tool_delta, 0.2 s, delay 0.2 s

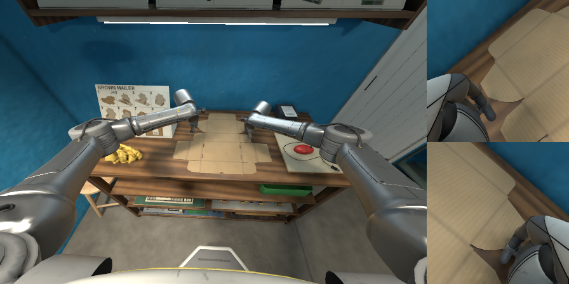R 211 628 633, 0 98 -22, -3 22 97, 29, tips 15 19 122, 17 81 123, 7 47 80, -11 44 72. L -106 561 609, -3 97 -23, -11 -24 -97, 30, tips 14 -19 122, 16 -83 124, 7 -47 80, -11 -43 71. Base. Head 3 47. Camera 1458, 0 74 67, 100 0 0

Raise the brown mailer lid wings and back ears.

R500500501500500500502t500500500i499503501m500500500r500500500 L505454529502500500499t499500500i500500500m500500500r500500500 B500500500
